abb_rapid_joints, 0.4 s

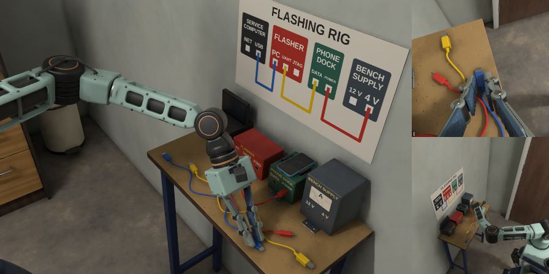R joints -41 95 -79 85 -111 -52 47, 611 -172 24, 9 -57 -82, -99 -14 -1, 15. Torso joints 390. Camera 244 -634 745, 37 71 -60, 88 -47 0
MoveAbsJ [-40.7,95.2,-78.8,85.4,-110.9,-51.7,47.3], vmax, fine, tool0;
g_MoveTo 14.7;
Set_torso [389.8];

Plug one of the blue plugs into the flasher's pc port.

MoveAbsJ [-45.7,88.2,-81.8,92.0,-111.0,-51.3,34.5], vmax, fine, tool0;
g_MoveTo 0.0;
